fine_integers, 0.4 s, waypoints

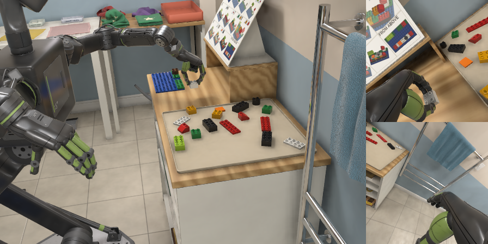R 241 -440 242, 0 0 -100, 100 0 0, 96, tips 15 -12 123, 21 106 124, 4 106 125, -13 107 122, -28 104 102. L 507 389 78, -1 0 -100, -97 -25 1, 25, tips 15 -25 124, 23 -65 125, 7 -66 125, -10 -42 56, -22 -41 51. Base. Camera 521 -1093 679, -4 88 -47, 100 1 -6
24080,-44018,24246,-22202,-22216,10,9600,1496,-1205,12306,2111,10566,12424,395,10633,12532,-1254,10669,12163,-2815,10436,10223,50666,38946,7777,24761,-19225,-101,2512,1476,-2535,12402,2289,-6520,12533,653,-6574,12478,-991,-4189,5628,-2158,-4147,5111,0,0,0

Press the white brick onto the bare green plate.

24064,-44008,24250,-22205,-22215,24,9600,1492,-1200,12307,2112,10562,12425,393,10631,12533,-1256,10665,12164,-2816,10434,10224,46424,47528,7589,24327,-19676,51,1009,1975,-6673,10495,2038,-4312,11712,540,-4678,11584,-1036,-4139,5680,-2095,-4061,5176,1,4,3
